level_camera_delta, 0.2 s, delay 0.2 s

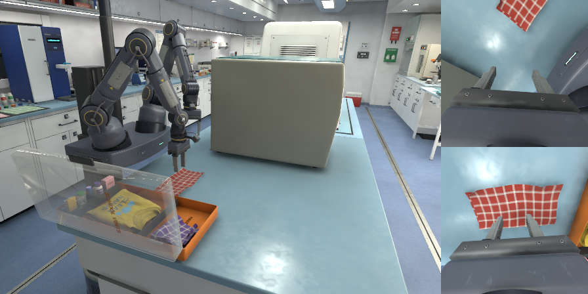R -171 502 1114, 0 100 0, -38 0 -92, 50. L -151 419 1347, -3 100 -8, -99 -4 -13, 79. Base. Camera 579, 1 34 94, 100 -2 0

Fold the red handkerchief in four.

R500542498 L500500500 B500500500
